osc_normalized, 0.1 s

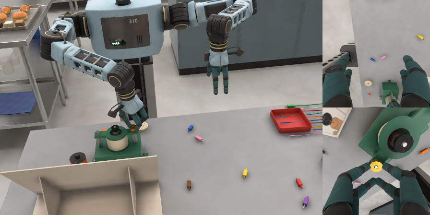R 507 18 151, -12 13 -98, -73 -68 0, 20, tips 19 -18 131, 19 19 131, -19 5 127, -19 -6 127. L 409 331 236, 0 0 -100, 100 0 0, 112, tips 19 66 131, 19 -66 131, -19 -66 131, -19 66 131. Base. Camera 1477 75 885, -82 3 -57, 8 99 -6

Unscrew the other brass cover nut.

[-0.005, -0.023, 0.000, 0.004, -0.003, 0.356, 0.90, 0.000, 0.000, 0.000, 0.000, 0.000, 0.000, 0.000, 0.000, 0.000, 0.000, 0.000, 0.000, 0.000, 0.000, 0.000, 0.000, 0.000, 0.000, -1.00, 0.000, 0.000, 0.000, 0.000, 0.000, 0.000, 0.000, 0.000, 0.000, 0.000, 0.000, 0.000, 0.000, 0.000, 0.000]
